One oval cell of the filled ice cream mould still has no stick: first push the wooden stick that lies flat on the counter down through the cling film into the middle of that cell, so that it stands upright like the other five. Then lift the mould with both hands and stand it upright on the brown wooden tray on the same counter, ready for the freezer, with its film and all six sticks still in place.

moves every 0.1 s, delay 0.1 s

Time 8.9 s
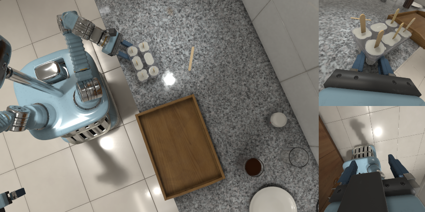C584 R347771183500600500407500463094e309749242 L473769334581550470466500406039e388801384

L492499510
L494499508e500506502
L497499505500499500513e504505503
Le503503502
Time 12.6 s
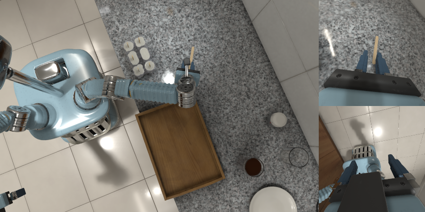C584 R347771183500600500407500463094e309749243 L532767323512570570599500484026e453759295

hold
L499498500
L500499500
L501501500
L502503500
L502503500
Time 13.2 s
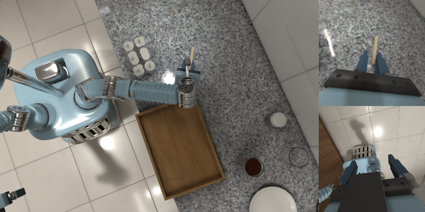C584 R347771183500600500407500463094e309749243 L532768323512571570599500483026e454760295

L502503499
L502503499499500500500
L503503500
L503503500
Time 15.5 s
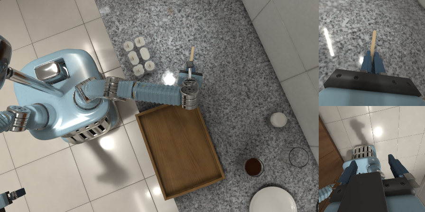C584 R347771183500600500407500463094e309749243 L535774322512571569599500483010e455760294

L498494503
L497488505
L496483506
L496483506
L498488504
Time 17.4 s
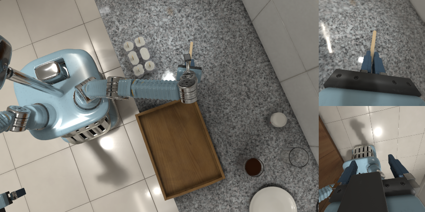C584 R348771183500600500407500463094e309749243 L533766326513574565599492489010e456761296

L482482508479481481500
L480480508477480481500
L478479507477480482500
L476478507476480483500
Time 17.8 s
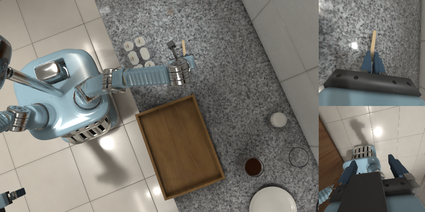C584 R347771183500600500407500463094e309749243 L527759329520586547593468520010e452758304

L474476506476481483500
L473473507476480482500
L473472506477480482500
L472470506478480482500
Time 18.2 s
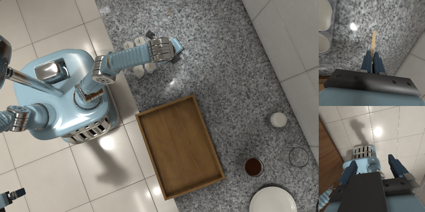C584 R347771183500600500407500463094e309749243 L517750331532591524573460555010e443753315

L471468506480479481500
L470467506481477481500
L469467504482475482500
L468469503483473483500
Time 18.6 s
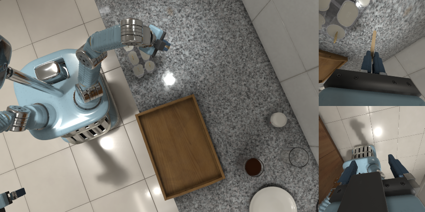C584 R347771183500600500407500463094e309749242 L506738333551585511541464584010e429752331

L468473500485472485500
L468476498485471487500
L469480496485471488500e472495493
L472484495486473490500e474494489
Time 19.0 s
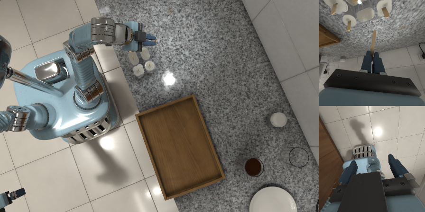C584 R347771183500600500407500463094e309749242 L493727334564575516499480598010e416751335

L477493494489477492500e473496491
L483503495491483495500e473498496
L490513498495491497500
L496516500
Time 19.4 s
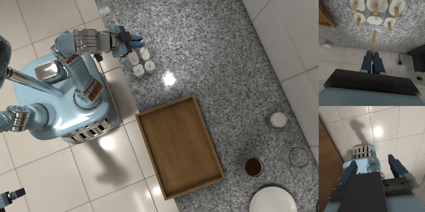C584 R347771183500600500407500463094e309749242 L484724331566570526465498594010e405749332

L499512501499500500500
hold
hold
hold
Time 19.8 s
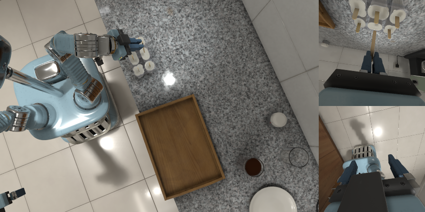C584 R347771183500600500407500463094e309749242 L483729331566570526463500593010e400751335

L499500501
L499502501500499500500
L500504501
L500505500
L500505500
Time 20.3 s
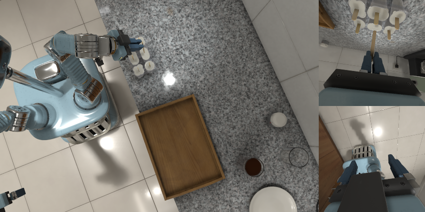C584 R347771183500600500407500463094e309749242 L483730331566570527462500592010e399751335

L499504500
L499504501
L499504501
L499504501
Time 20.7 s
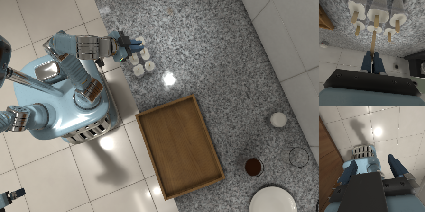C584 R347771183500600500407500463094e309749242 L483732331566570527462500592010e397752336

L500504501
L500504501
L499503501
L499503501
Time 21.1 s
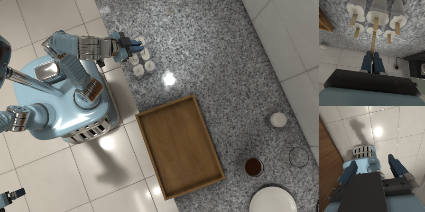C584 R347771183500600500407500463094e309749242 L483735331566570527462500593010e396752338

hold
hold
hold
L499504500
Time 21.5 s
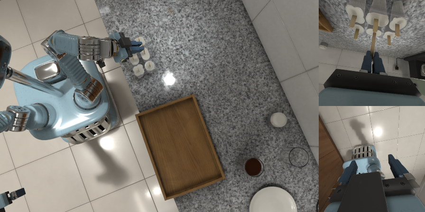C584 R347771183500600500407500463094e309749243 L483736331566571527462500593010e395753338

L499510500
L499516500
L500518500
L500520500
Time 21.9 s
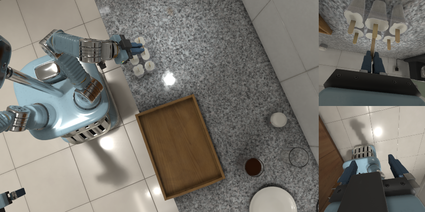C584 R347771183500600500407500463094e309749242 L483741331566570527462500592010e393754340

L499520501500501501500
L499518501
L499515501
L499512501
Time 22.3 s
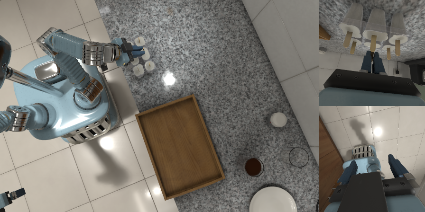C584 R347771183500600500407500463094e309749242 L483749331566571527463500593010e389756343

L499508501
L499504500
L500501500500500500514
hold
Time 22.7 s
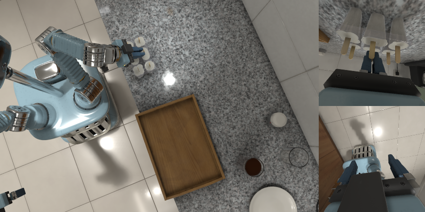C584 R347771183500600500407500463094e309749242 L483752331566571527463500593010e387757344

hold
hold
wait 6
R512499512502500496462 L494487498499499500500
R525499524504500492500 L489475496498498499500
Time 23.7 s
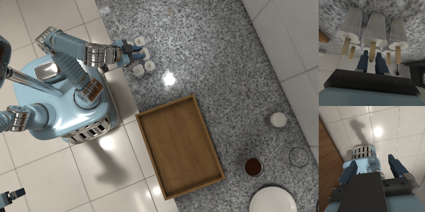C584 R347771183500600500407500463094e309749243 L483752331565571527463500593024e387757344

R538499536507500489500 L487465496493493497500
R545499541509501488500 L489465498486488495528
R550499546511501488500 L491470501480484494500
R550498548512501489500 L491479505476482493500
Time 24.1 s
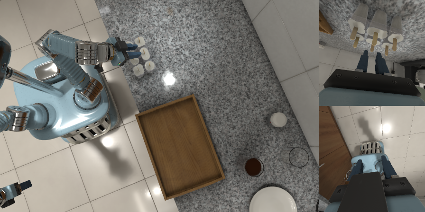C584 R361771195513599508408515464056e307748245 L478741329565571526455510589028e389754339

R551497549513502491500 L489487509474482494500e498500499
R550496549514503492500 L487493511474483494500
R550496549515503493500 L487498511473483495500
R549496549516504494500 L487500511473483496500
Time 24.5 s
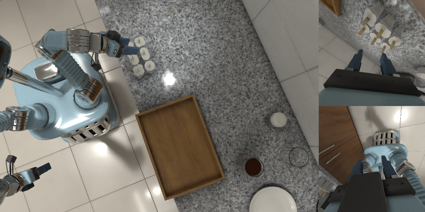C584 R381770214525594524410532470056e310748247 L474735332566573516438542566052e388754338

R550497548516504496500 L487503511472484497500
R549497548517504498500 L487505511473485497500
R549496548517505499500 L486507511473484498500
R548496548518505500500e528502505 L486508511473484499500
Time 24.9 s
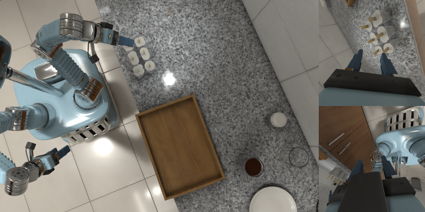C584 R401769234532585542411541483056e318748248 L469736336568573503429564529052e382757340

R549495548519506500500e530503506 L487509511472484499500
R549495548519506501500 L488511510472485499500
R548495548519506503500 L489512509472485500500
R548495548520506503500 L489512508472485501500
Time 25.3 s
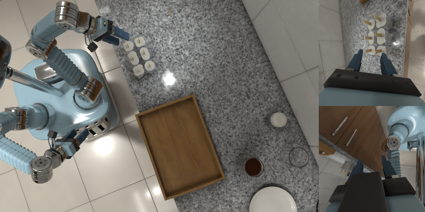C584 R420768253534573559409542501056e331749249 L464741340570571491428569487052e374761342

R549495547521507504500 L491513507472485501500e481513505
R549494546521507505500 L491514507472485501500e480514504
R549493547521507505500 L492516506472485501500e479514501
R548493546522507505500 L493516504473485502500e479513497
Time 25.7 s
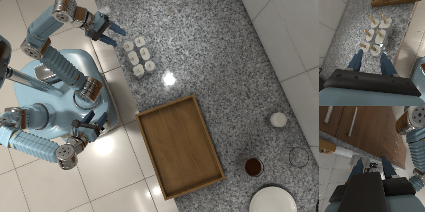C584 R440766272536557574408533519056e345753251 L461747343572566478435554447052e366766344

R549493547523507506500 L494517502472485502500e479513495
R549493545523507506500 L496517501473485502500e479512494
R545493543521506505500 L497517500475487502500e481511493
R539493537519506505500 L498515499479489502500e484509493
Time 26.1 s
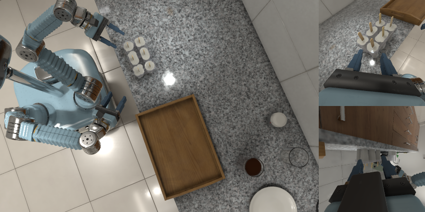C584 R459764290538537585408516535056e360760254 L459754344576557470448526418052e357772342

R532494530516505504500 L499512499483491501500
R525495523514504503500 L499509499486493501500
R514496513 L499505499492496501500
hold
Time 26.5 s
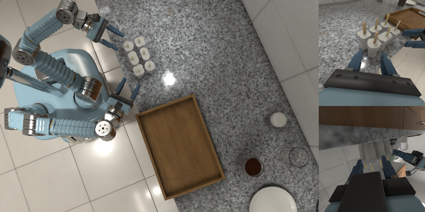C584 R473763303542520589409502542056e370768258 L459760344579551466460502408052e351775339

R500498500501501500500 L499499499500500500500
hold
hold
hold
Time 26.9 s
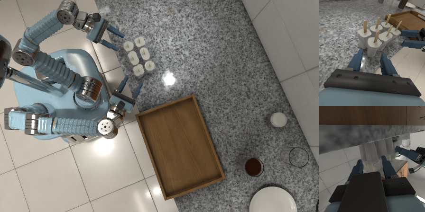C584 R474762304543518589410500544056e371768258 L459761344580550466461500408052e351775339

R499498500
R499497500 L498498499
hold
hold
hold
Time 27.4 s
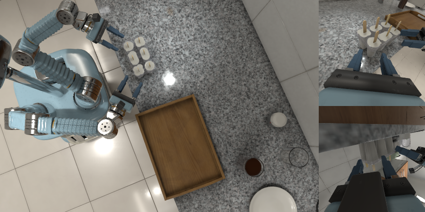C584 R474762304543518589410500544056e371768258 L459760343579550466461500408052e351775339

R501501505 L504502498
R504502510 L509506496
R507504516 L514511494
R508505517 L516512493500500499500
R507505517500500499500 L515511493
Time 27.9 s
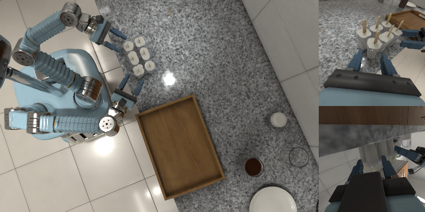C584 R476763308543518589410500544056e373769260 L462763342579551466461500408052e351775339

R506504515 L513509494
R505503511 L510507495
R503502508 L507505496
R501501505 L503502497
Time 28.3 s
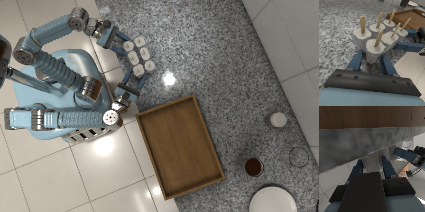C584 R479766314543517589410500544056e376772263 L468768340580550466461500408052e353774340

L501500499
hold
R499498500
R499498500500500500460 L499498500500500500460
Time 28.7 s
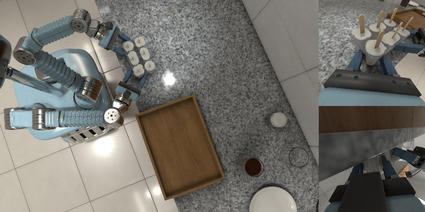C584 R480766315543517589410500544056e376772263 L469769339580550466461500408052e353773340

R499498500500500500460 L498498500500500500460
R499499500500500500460 L499499500500500500460
L499499500500500500490
L499499500500500500490
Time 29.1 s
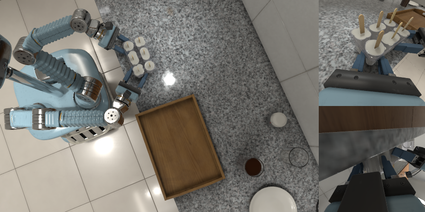C584 R480766315543517589410500544047e376772264 L469769339580550466461500408038e353773340

R499498500500500500460 L499499500500500500490
R499498500500500500490
R499497499500500500490 L499497500
R499495499500500500490 L499496499
R499492499 L499493499
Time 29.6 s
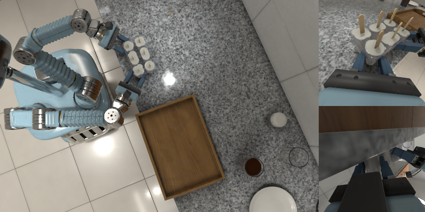C584 R480766315543518588410500544045e376773264 L469768339580550466461500408038e353773340

R498489498 L498490499
R498489498 L498489499
R498489498501501499500 L499490498500501499500
R499491499 L499491499
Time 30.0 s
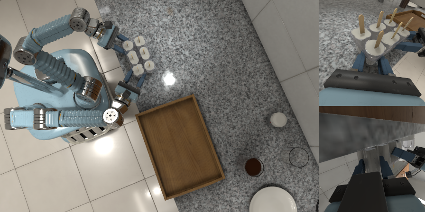C584 R479763315543518588410500544045e377773264 L469765339580550466461499408038e354772339

R499493499 L499493500
R499496499
R499497499
hold
hold
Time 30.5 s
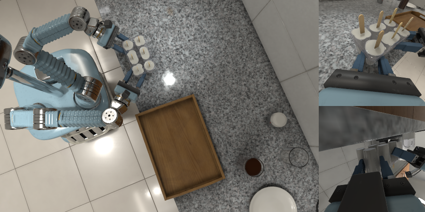C584 R479761314544518588410500545045e377773264 L469764338579550465460500408038e355772339

L499498500
R499497499 L499497500
R499496499 L499496499
R499494497500501500500 L499494498500501500500
R498491496 L500491496
R498488493500502500500 L500488494500502500500e506498505
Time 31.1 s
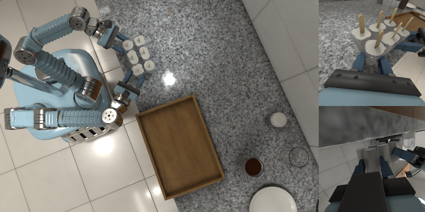C584 R479761314544518588411500545045e377773264 L469763338579550465460500408038e355771339

R499487490501503499500 L501487492501503499500e507498505
R499486487501504499500 L503486488501504499500
R500486483500505499500 L504487485500505499500
R500486479500507500500 L505487481500507500500
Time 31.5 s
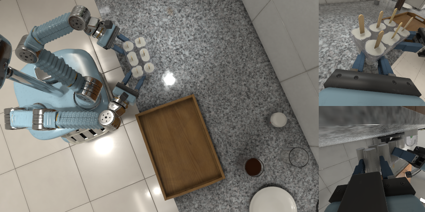C584 R479756310548517586413500548045e376773263 L470759335578550462456500410038e358770340

R501489475500508500500 L508489478500508500500
R503492472501509500500 L510492474500509500500
R504494470501509499500 L512495472500509499500
R505496468501509499500 L513497470500509499500
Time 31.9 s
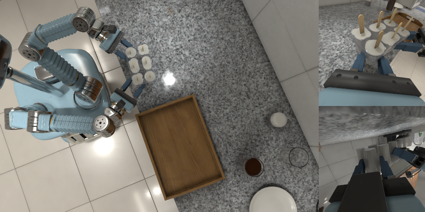C584 R480753301556518581418500557045e372769260 L474755326573550454447499415038e363767342

R505497467500510499500 L513498469500510499500e520494510
R506497465501510500500 L515498466500511500500e523493510
R506497464501511500500 L515498465500511500500e526492509
R507497463501511499500 L517498464500511500500
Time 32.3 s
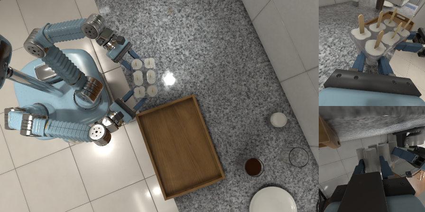C584 R483752288567517572427500568045e368766256 L480755313566550444436500423038e371764346

R507497464500511499500 L517498464500511499500
R509497464500511499500e500500497 L518498463500511499500
R509497464500511499500 L518498464500511499500
R510497465500511499500 L519498464500511499500
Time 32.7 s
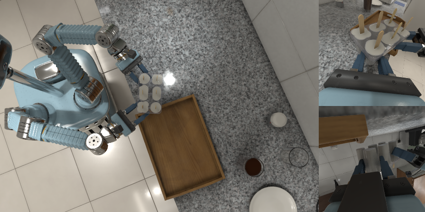C584 R486752273577517561438500579045e366765254 L487755299557550434425499434038e383760348

R510498466500511500500 L519499464501511500500
R510498467501510500500 L518498465501510500500
R509497468500510499500 L518498465501510499500
R509497469500509499500 L517498467500510499500
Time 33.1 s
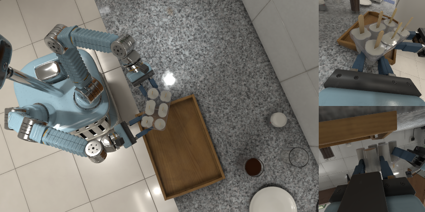C584 R491752258586518549451500587045e367766252 L496755284546550427416499446038e397756346

R509497471500509499500 L516499468500509499500
R509499473500508499500 L515500470500508499500
R508501475500508499500 L514502472500508499500e530497491
R509505479500507499500 L514506477500507499500e527499491
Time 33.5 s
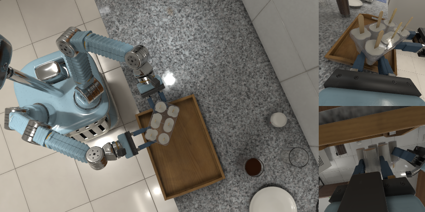C584 R495752246591518537462500592045e370770249 L503755271537550421410499457038e410753342

R508509484500505499500 L512510481500505499500e521499492
R507512488501503499500 L509512486501503499500
R505512492501502499500 L507513491501502499500
R504511495500502499500 L505512494
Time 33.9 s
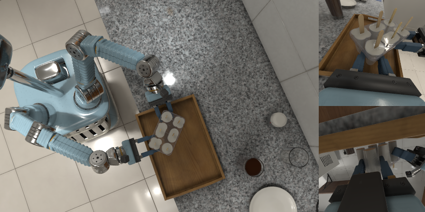C584 R499757238594517530469500595045e373773247 L509760262530550419406500465038e420753338

R502509498 L503510497500501500500
R501506499 L501507498
R500503500 L499505499
R499501501
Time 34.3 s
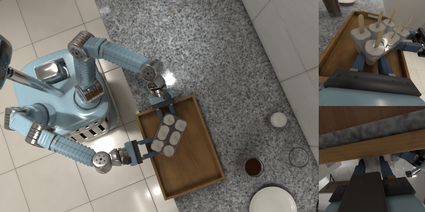C584 R500762236594517529471500596045e372772246 L511764260529550418406499466038e421753338

hold
hold
L499498500500500499500
hold
hold
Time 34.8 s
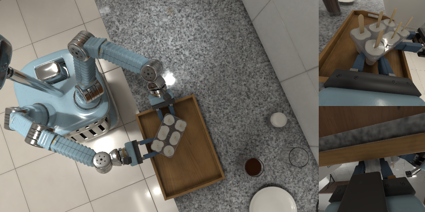C584 R500762236594517529471500596045e372772247 L511765260529549418406499466038e421753338

hold
R499498501 L499499501
R499500501 L499501501
R499501501 L498502500
R499500501 L498501500
R499500501 L498500500
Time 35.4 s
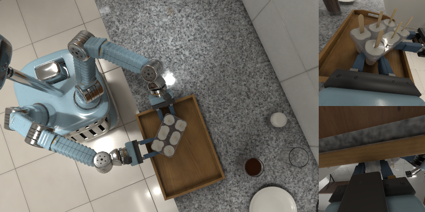C584 R500763236594517529471500596045e372772246 L511766260529549418406499466038e421753339

R499500501 L499501501
R499501501 L498502500
R499498501 L499498501500500500500
L499498500
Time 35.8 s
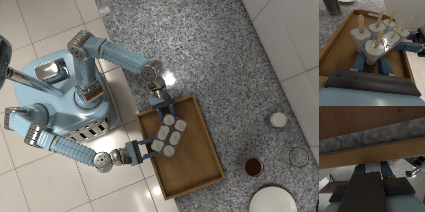C584 R500764236594516529471501596045e371771246 L511766260530549418406500466038e421753339

hold
hold
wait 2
R498498501500500500510 L498498500500500500514
hold
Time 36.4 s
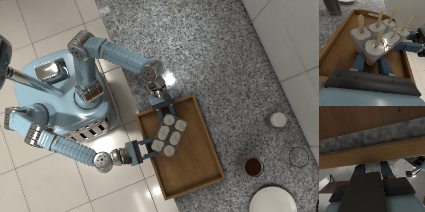C584 R500764236594517529471500596045e372772246 L511766260530549418406500466038e421753339

hold
hold
R499499500
R492497498 L496494507
R482495495 L493489516
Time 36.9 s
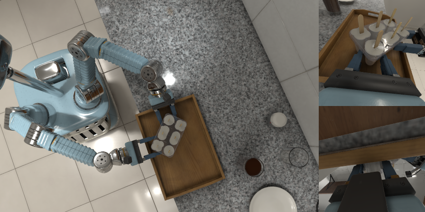C584 R500764236594517529471500596055e372772246 L511766260530549418406500466052e421753339

R470490492 L490481525
R465488491 L489475530
R464486490500500501500 L488474530
R467486491 L489475528
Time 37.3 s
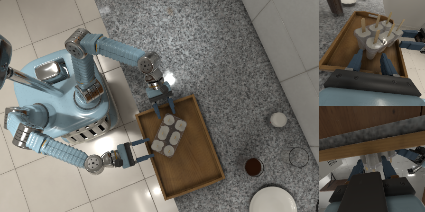C584 R491761233594516529471500596055e361763245 L508760268530549418406500466052e417754341

R472488492 L491478523
R478490494 L493482519
R485492496 L495488512
hold
